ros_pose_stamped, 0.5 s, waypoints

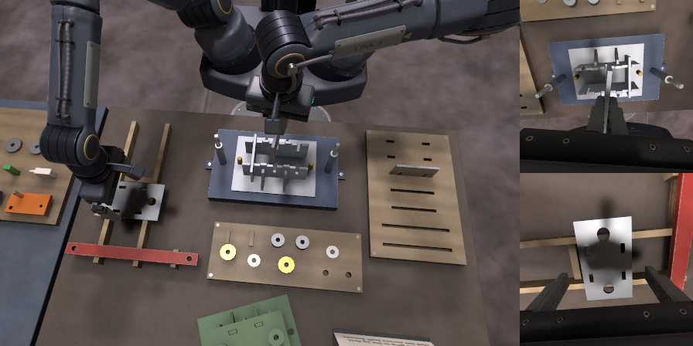R 518 -335 69, 0 0 -100, 100 0 0, 108. L 398 3 198, -1 1 -100, -16 -99 -1, 6. Base. Camera 765 11 801, -40 -5 -91, -10 100 -2
right_pose: {position: {x: 0.5175, y: -0.3350, z: 0.0687}, orientation: {x: -0.706, y: -0.709, z: -0.001, w: 0.001}}
right_gripper: {position: 0.1080}
left_pose: {position: {x: 0.3975, y: 0.0034, z: 0.1977}, orientation: {x: -0.997, y: 0.078, z: 0.003, w: 0.003}}
left_gripper: {position: 0.0057}
base: {forward: 0.0000, left: 0.0000, turn_left: 0.000}

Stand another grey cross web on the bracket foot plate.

right_pose: {position: {x: 0.5173, y: -0.3347, z: 0.0686}, orientation: {x: -0.706, y: -0.709, z: -0.001, w: 0.001}}
left_pose: {position: {x: 0.3968, y: -0.0002, z: 0.1461}, orientation: {x: -1.000, y: 0.000, z: 0.002, w: 0.000}}
left_gripper: {position: 0.0000}
base: {forward: 0.0001, left: 0.0001, turn_left: 0.000}
